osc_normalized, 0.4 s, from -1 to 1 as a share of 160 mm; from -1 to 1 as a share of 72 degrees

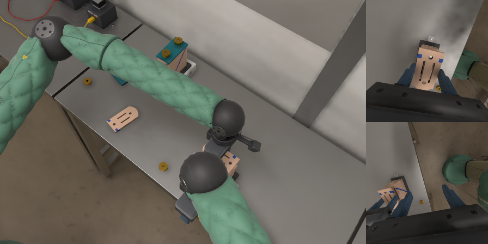R 520 -229 1102, 0 0 -100, -100 -1 0, 75. L 703 -178 1000, 0 -6 -100, -100 -1 0, 55. Camera 331 -326 1879, 38 30 -87, 64 -77 2

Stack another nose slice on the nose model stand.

[-0.003, -0.001, 0.001, 0.000, 0.000, 0.000, -0.36, 0.000, -0.002, -0.057, 0.000, 0.000, 0.000, 0.18]
